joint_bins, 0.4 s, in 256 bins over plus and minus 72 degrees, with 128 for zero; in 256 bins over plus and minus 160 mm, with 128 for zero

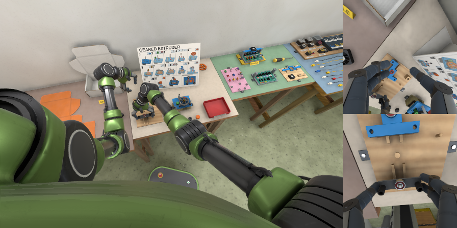R joints -47 40 42 40 -75 104, 443 270 43, -9 -6 -99, 45 -89 1, 82, tips 0 -49 145, 12 50 147, -12 49 146. L joints 27 14 95 40 -78 128, 592 387 133, 16 -8 -98, 88 -45 18, 42, tips 0 30 146, 12 -29 147, -12 -29 147. Torso joints 726. Base. Head 13 63. Camera 95 17 861, 44 10 -89, 22 -98 0

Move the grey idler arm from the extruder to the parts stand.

128 129 122 130 133 125 135 128 128 128 128 128 128 128 128 128 128 128 128 128 128 128 85 128 128 128 128 128 128 128 128 128 128 128 128 128 128 128
